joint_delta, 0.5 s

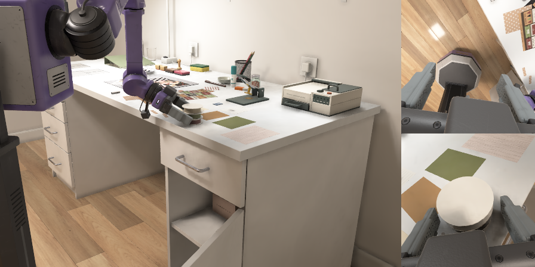R joints 129 6 -1 125 69 74 -25, 354 -446 773, -5 -87 -50, -100 6 0, 94. L joints 130 -11 45 41 11 -115 75, 573 -15 1057, 0 0 -100, 0 -100 0, 94. Torso joints 636. Camera -826 -598 1124, 94 9 -33, 10 -99 0

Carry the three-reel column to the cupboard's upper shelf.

R498500501500498500503465
